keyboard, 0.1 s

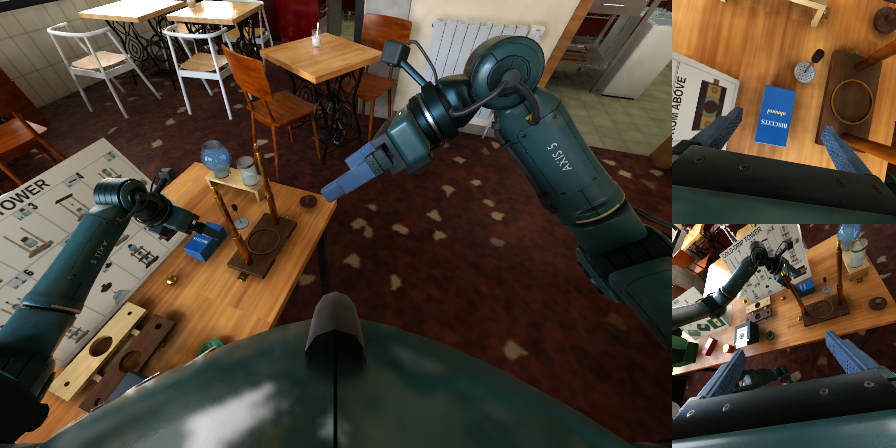R 13 245 299, -75 66 3, 29 29 91, 110. L -357 523 425, 15 91 38, 93 0 -36, 110. Base. Head 0 50. Camera 618, 0 77 64, 100 0 0

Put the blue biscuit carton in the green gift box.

L> a1 f2 w1
